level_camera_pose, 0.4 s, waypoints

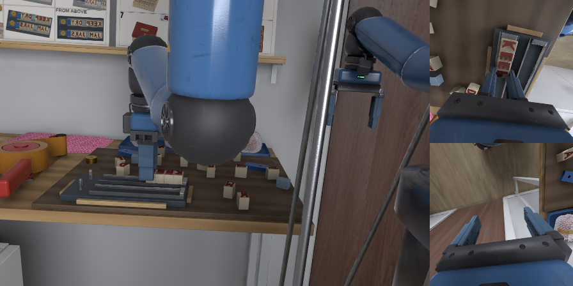R 335 151 852, 0 100 0, -100 0 6, 94. L -119 243 677, 0 100 1, 0 1 -100, 25. Base. Camera 288, 1 25 97, 100 -6 0
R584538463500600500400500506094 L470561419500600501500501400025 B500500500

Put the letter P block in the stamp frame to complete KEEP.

L470561419500600501500501400039
